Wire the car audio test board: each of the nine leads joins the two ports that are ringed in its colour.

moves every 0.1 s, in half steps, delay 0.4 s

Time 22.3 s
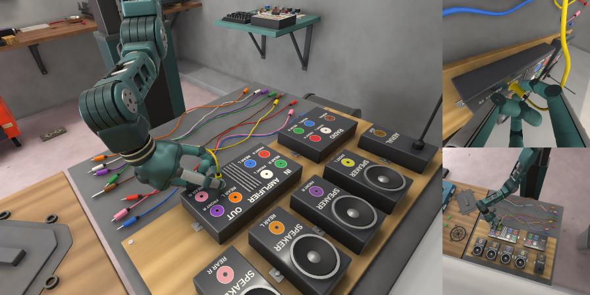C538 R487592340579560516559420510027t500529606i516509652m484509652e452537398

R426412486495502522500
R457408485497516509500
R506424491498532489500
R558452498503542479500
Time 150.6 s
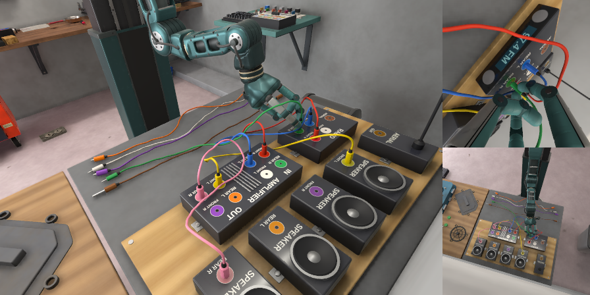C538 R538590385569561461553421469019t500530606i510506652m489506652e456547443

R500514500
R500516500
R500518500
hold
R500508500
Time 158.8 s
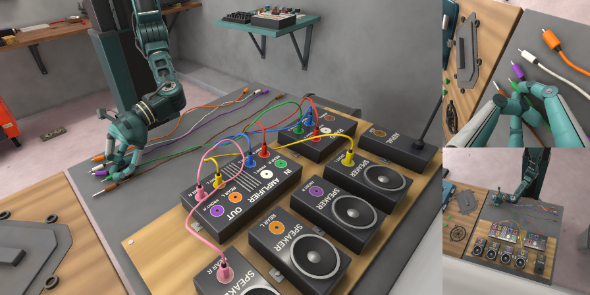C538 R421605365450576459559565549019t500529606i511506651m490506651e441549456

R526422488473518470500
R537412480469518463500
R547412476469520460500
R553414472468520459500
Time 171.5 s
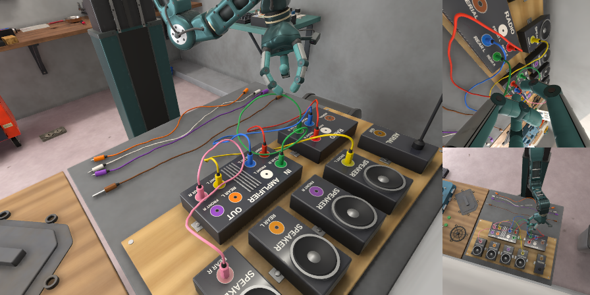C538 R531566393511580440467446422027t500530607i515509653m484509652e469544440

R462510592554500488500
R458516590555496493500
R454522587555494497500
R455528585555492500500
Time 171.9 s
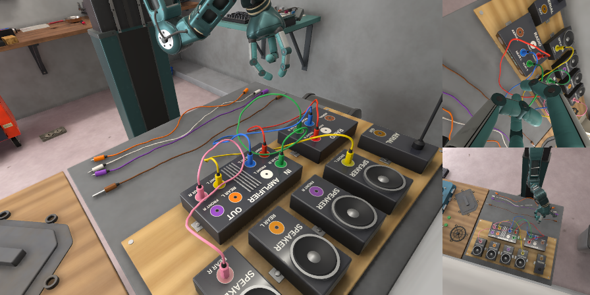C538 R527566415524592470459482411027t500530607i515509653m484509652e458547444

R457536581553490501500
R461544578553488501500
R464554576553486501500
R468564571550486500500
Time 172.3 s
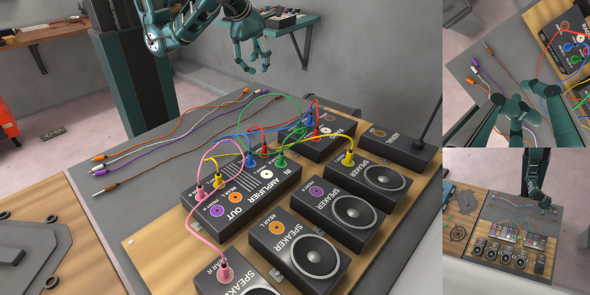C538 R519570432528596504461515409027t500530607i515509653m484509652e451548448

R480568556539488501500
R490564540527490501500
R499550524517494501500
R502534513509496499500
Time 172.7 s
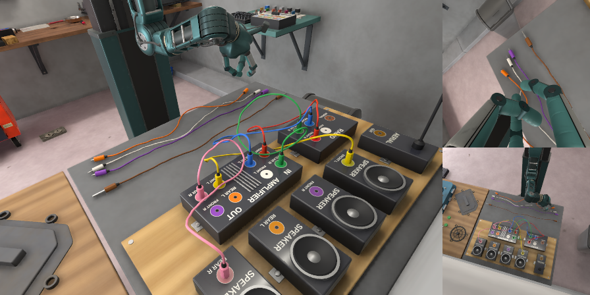C538 R509581452524585546470552420027t500530607i515509653m484509652e441549455

R502518506504498499500
R499508503
hold
hold
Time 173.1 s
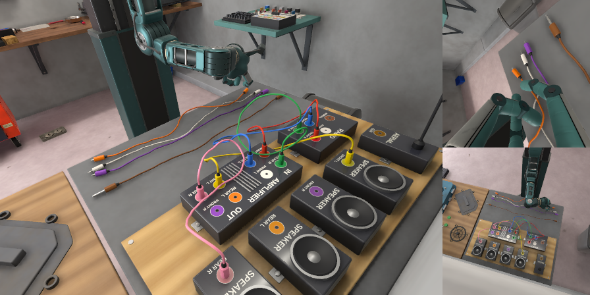C538 R508592459522577560474564427027t500530607i515509653m484509652e442549454

hold
hold
R503510512500506500500
R505518523500510500500
R507522529500512500500
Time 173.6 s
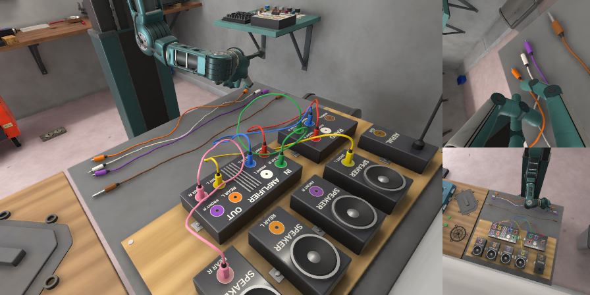C538 R508593459521577561474564428027t500530607i515509653m484509652e442549454

R507522529500514500500
R509528528500512500500
R511532524499510498500
R509530518
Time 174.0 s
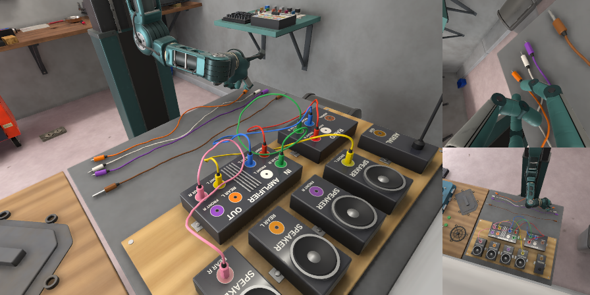C538 R509596463525577559470564429027t500530607i515509653m484509652e439549456

R506524513500502500500
R504516507
R504512502
Ri502501501
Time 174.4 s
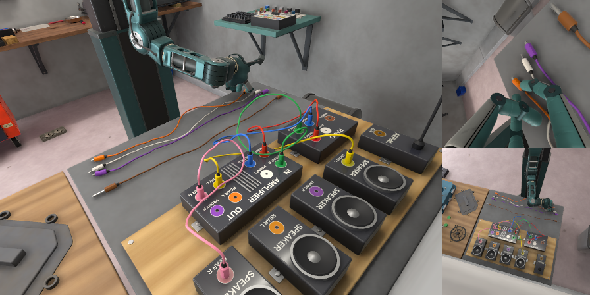C538 R511603468529577557465564431027t500530607i515509653m484509652e436549458

Ri504502502m499501503
Ri506503503
Ri508505503
Ri509505504m495503504
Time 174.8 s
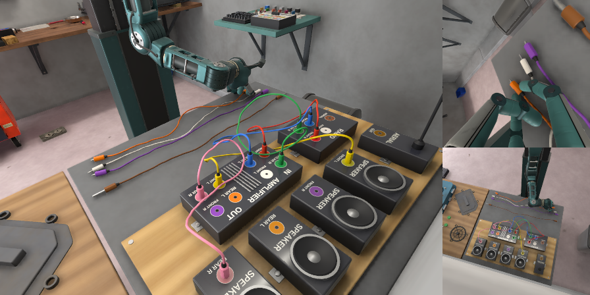C538 R512604469529577557466564432025t500530607i513508652m486508651e437549457

Ri511506504m492504504
Ri484491492m516491491
Ri483490490m517490490
Ri484491490m515491490
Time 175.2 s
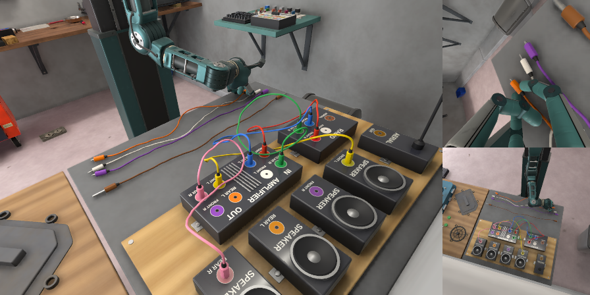C538 R512604469529577557466564432024t500530607i514508652m487507652e437549457

Ri486493492
Rm514492492
Rt500500499
Rm514493492
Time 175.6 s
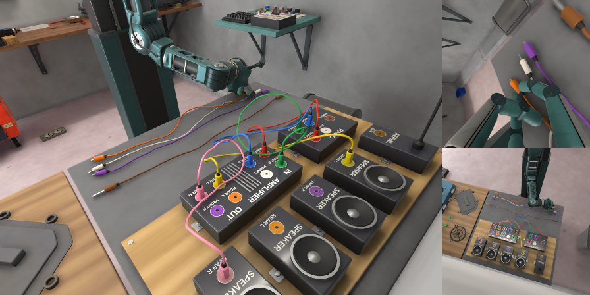C538 R512605469529577557465564432021t500530607i512507651m489506651e437549457

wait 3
R499492498494502499500
R498474494489502495500
R498448479480504492500
R496430462472508487500
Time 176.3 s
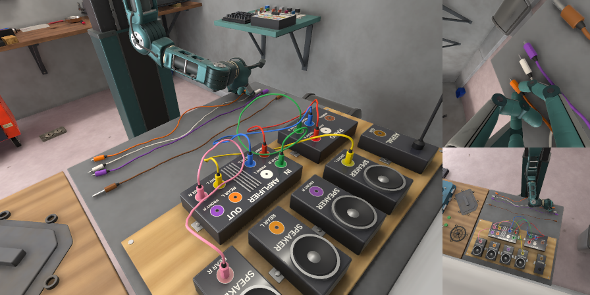C538 R512605469529577557465564432021t500530606i512507651m489506651e437549457

R499420441464510485500
R501418425460510483500
R503422414459508484500
R503428410457508485500
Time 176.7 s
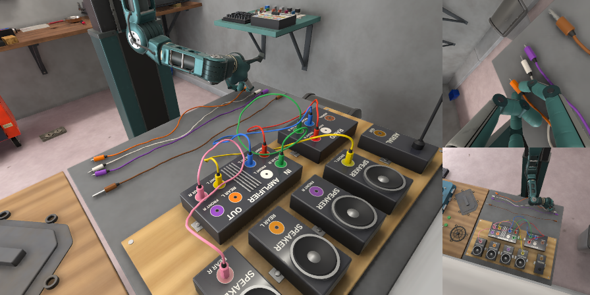C538 R512597465534581547466558426021t500530606i512507651m489506651e431548461

R504434404457506485500
R503442400456504488500
R504450397456504491500
R504458392457502492500
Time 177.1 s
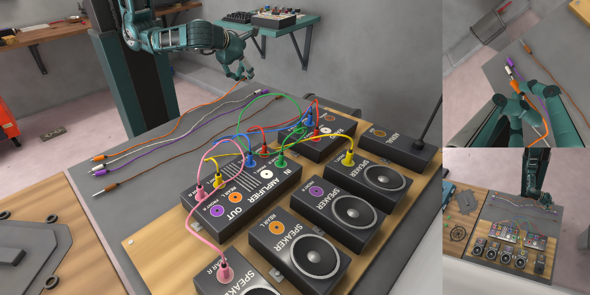C538 R513580448547586520467538414021t500530606i512507651m489506651e431548464

R502466391459500496500
R500474387458500499500
R499480386458500501500
R496486385460498505500
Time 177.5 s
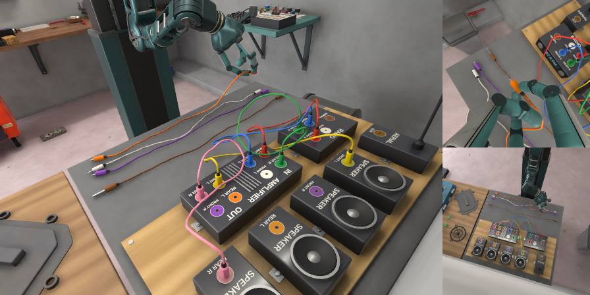C538 R514568426555583491466512407021t500530606i512507651m489506651e438549459

R494494385462496508500
R489500385462496511500
R484504384462496515500
R479506384464494519500
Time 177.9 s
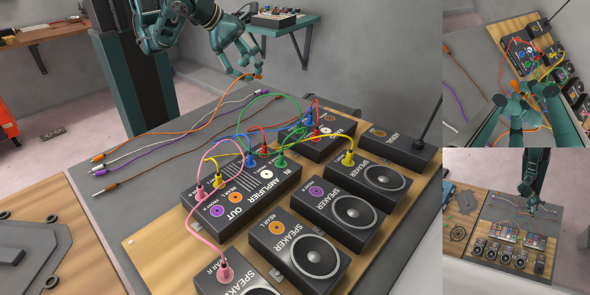C538 R514563401556576467467484407021t500530606i512507651m489506651e445549450

R476512387468492524500
R471518390468492528500
R467526392469492533500
R464534397469492537500
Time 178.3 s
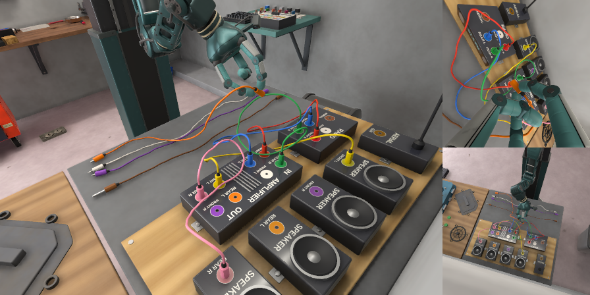C538 R511563375551569449473457414021t500530606i512507651m489506651e450547439

R462544405471490543500
R464552416472488545500
R472556439476490540500
R480554463481492534500
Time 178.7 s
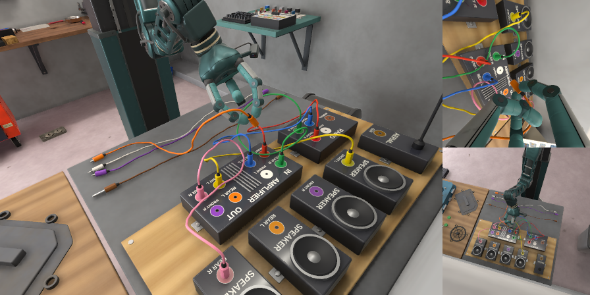C538 R505566354542566438488437424021t500530606i512507651m489506651e453545430

R491544482488494525500
R498532494491494515500
R499518498496498508500
R498510501498500504500
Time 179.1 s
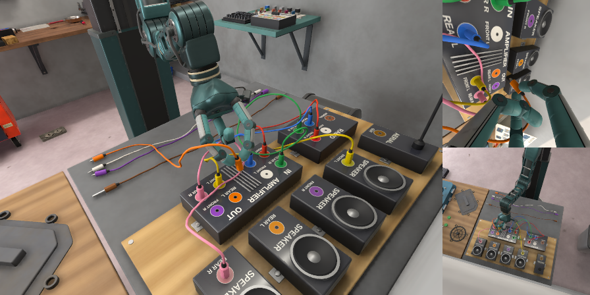C538 R497578335527563427517423439021t500530606i512507651m489506651e457542424

hold
hold
hold
R501512502
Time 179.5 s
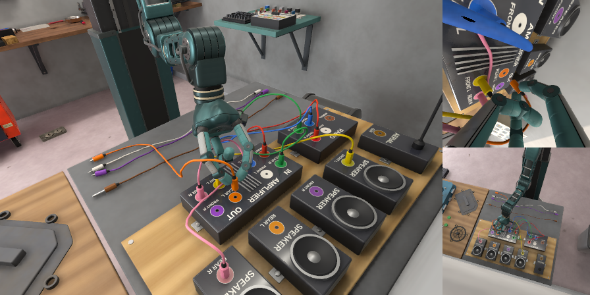C538 R496584333523562425527422444021t500530606i512507651m489506651e457543425

R500522500501500497500
R498522501
R498514501
R500512500
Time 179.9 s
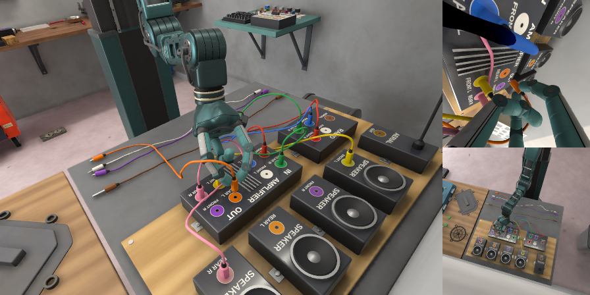C538 R496584333523561424527421445021t500530606i512507651m489506651e457543425

R500510500
hold
hold
R500508500
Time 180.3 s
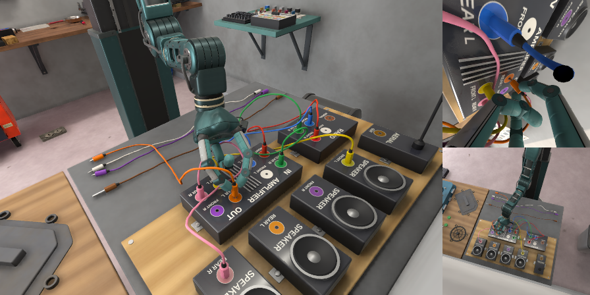C538 R496588333523561424527421444021t500530606i512507651m489506651e457543426

hold
hold
R501498502
R501492502
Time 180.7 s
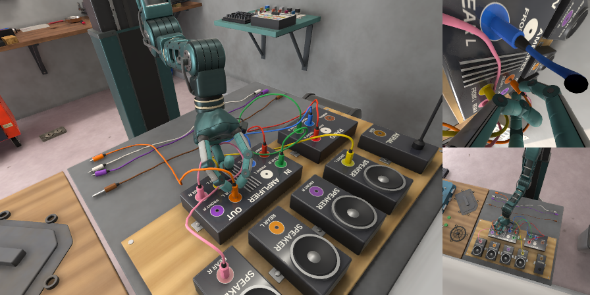C538 R496588333524561424526421445021t500530606i512507651m489506651e457543426

R502490499
hold
R498498501
hold
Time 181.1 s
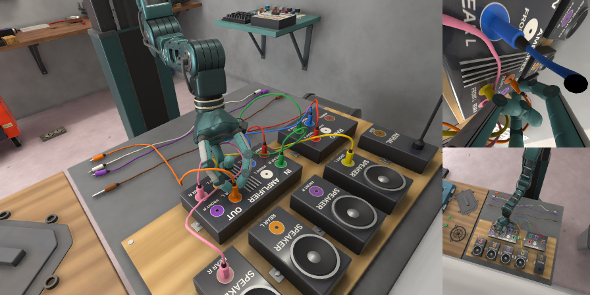C538 R496588334523561425527421444021t500530606i512507651m489506651e457543426

hold
hold
R499500496
R500500493501500502500
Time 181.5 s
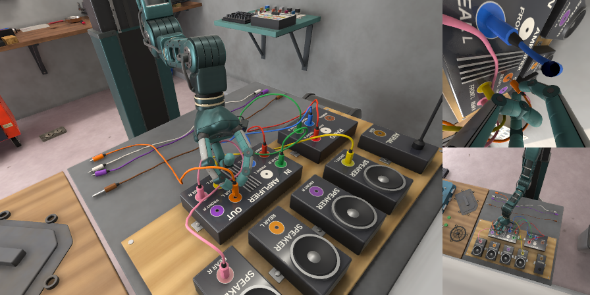C538 R496587333523561425527421444021t500530606i512507651m489506651e457543425

R499504496
R499510498
R500512500
R500512500
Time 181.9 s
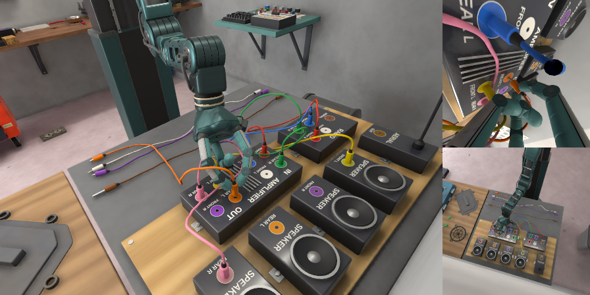C538 R496587333523561425527421444021t500530606i512507651m489506651e457543425

hold
hold
hold
hold
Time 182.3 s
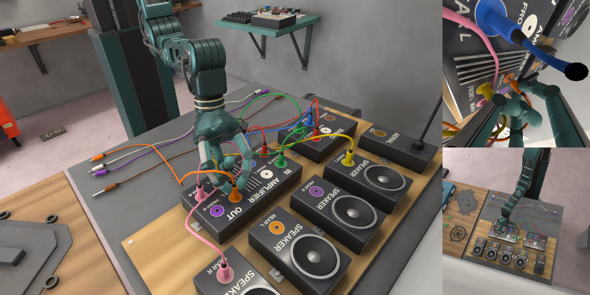C538 R496588332523561424527421444021t500530606i512507651m489506651e457542425

hold
R499502503
R499494503
hold
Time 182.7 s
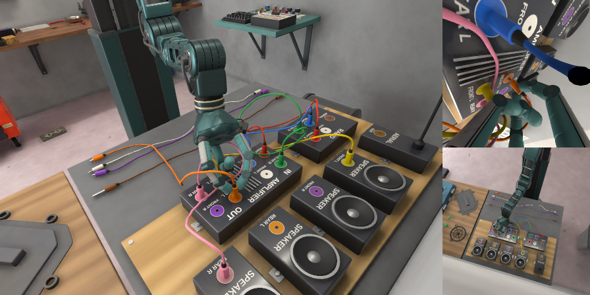C538 R496588332523561424527421445021t500530606i512507651m489506651e457542425

R501496497
hold
hold
R501498504
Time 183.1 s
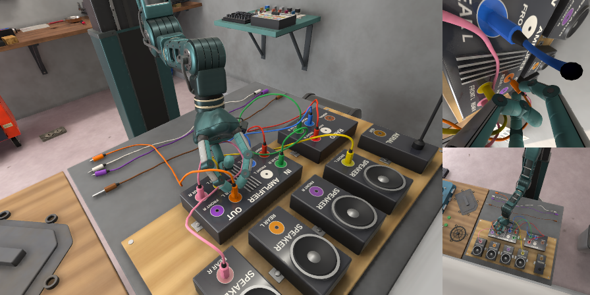C538 R496588333523562425527422444021t500530606i512507651m489506651e457543425

R502500506
R501504504
R501508502
R501510502
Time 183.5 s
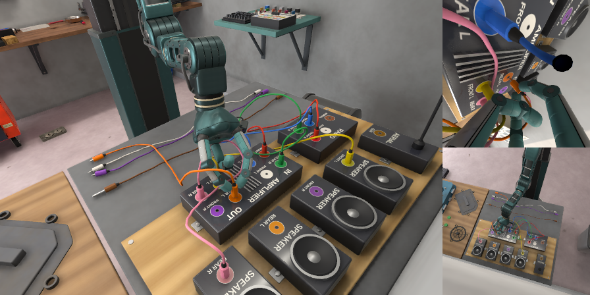C538 R496587333523562425527422444021t500530606i512507651m489506651e457542425

R500512500
R498516501
R498520501
R499524503
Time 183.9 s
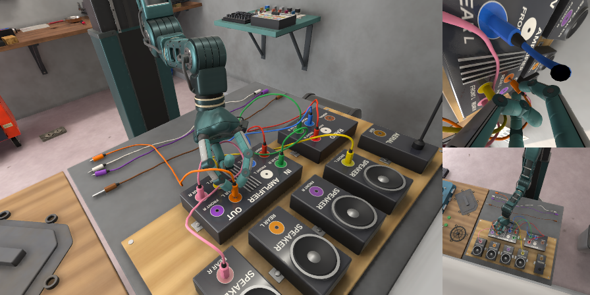C538 R496588333523562425527422444021t500530606i512507651m489506651e457543425

R499528503
R498526501
Rt500500501
Rt500499499
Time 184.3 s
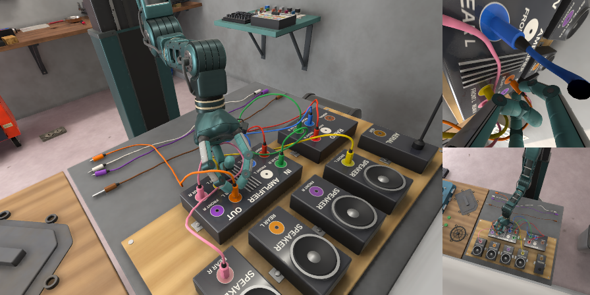C538 R496589333523561424527421445021t500530606i512507651m489507651e457543425

Rt500499498
hold
R499514503
R499514506
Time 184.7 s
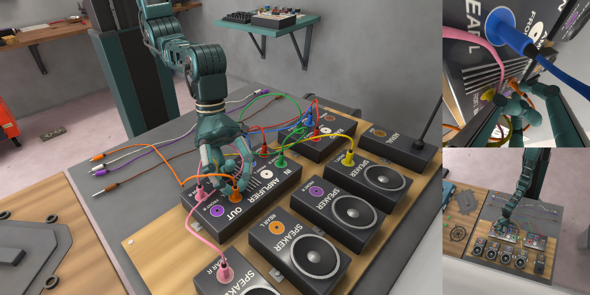C538 R496591333523561424527421445021t500530606i512507651m489506651e457543425

hold
R498514504
hold
hold
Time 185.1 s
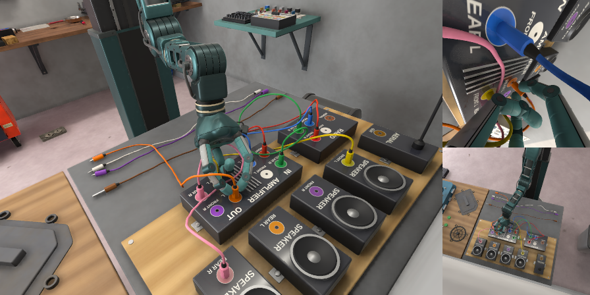C538 R496591333523561424527421445020t500529604i512507651m489506651e457543426

hold
hold
Rt500500499i504502499m496502499
Ri508505499m492505499
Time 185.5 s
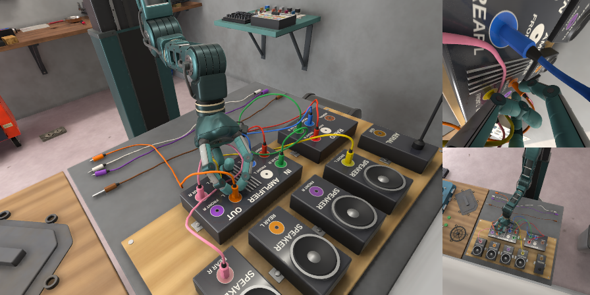C538 R496591334523561424527421445020t500528604i512507651m489506651e457543426

hold
Rt500500501i507504500m493504500
Ri500500502m500500502
Rt500501502i497498502m502499502
Rt500501502i496497502m503498502
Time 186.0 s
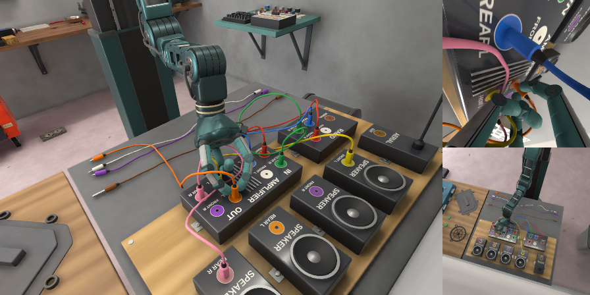C538 R496592334523562425527422444027t500529603i516509649m485509650e457543426

hold
Rt500500501i498499501m502499500
hold
hold
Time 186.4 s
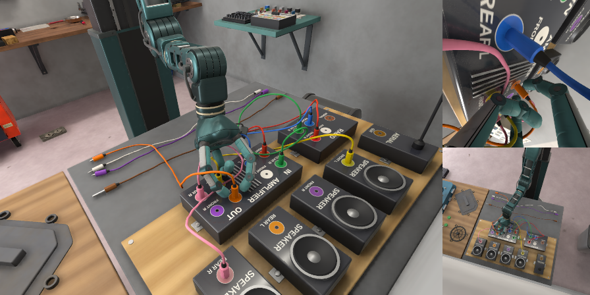C538 R496592334523562425527422444030t500529605i518510651m482510652e457543426

R503474493500500493500
R505454489502500484500
R503464491501500487500
hold
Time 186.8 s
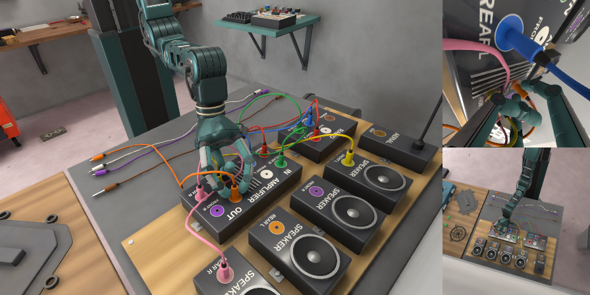C538 R496592334523562425527422444027t500529606i516509653m484509652e457543426

R500498500
hold
hold
Ri497498500m503498500
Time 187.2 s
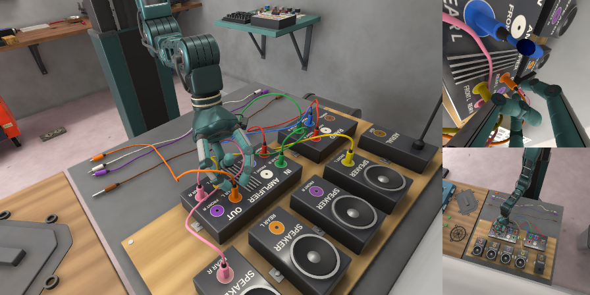C538 R496586332528561425521420443027t500529606i516509653m485509652e456543425

Ri483490490m516491491
Rm516491490
Ri485491490m515491490
Ri484491488m515491489
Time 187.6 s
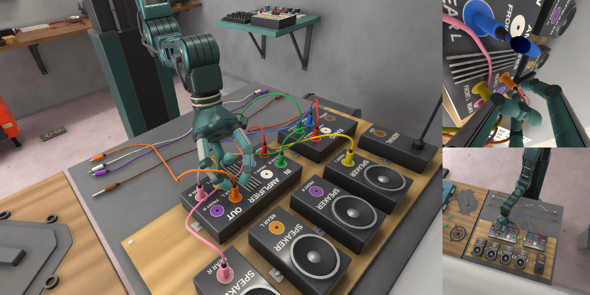C538 R497586332528560425521420443027t500529606i516509653m485509652e456543425

Rm516491488
Rt500500498
Rm515491489
hold
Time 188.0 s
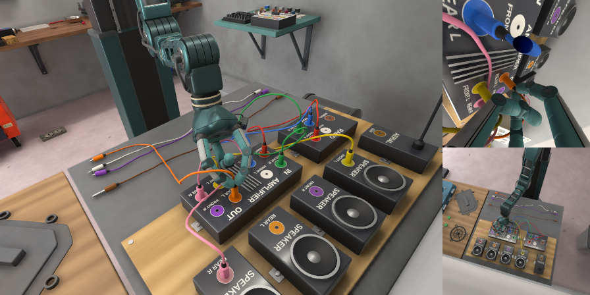C538 R497586332528560425521420443015t500529607i507504649m492505648e456543425

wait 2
R500506500
R500514500
R500520500
R498524501t500500502
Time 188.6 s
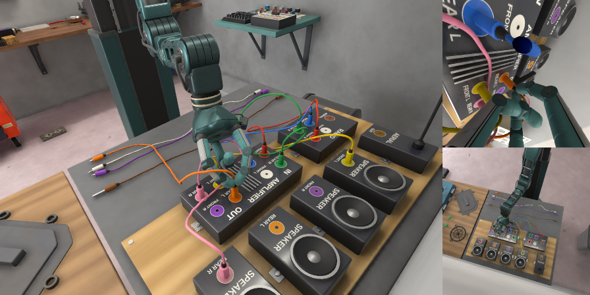C538 R497586332528560425521420443014t500529604i507504648m492505648e456543425

R498528501
R498534501t500500499
R498536504
R497540507
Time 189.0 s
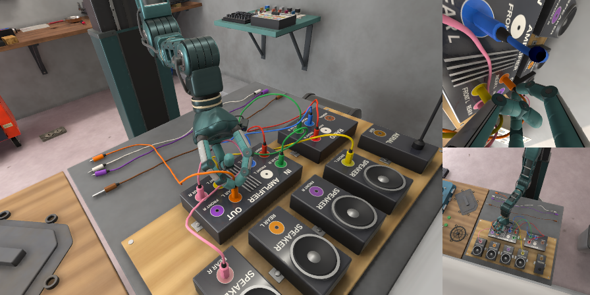C538 R497587332528559424521419445015t500529605i507504648m492505648e456543425

hold
hold
R497532509
hold
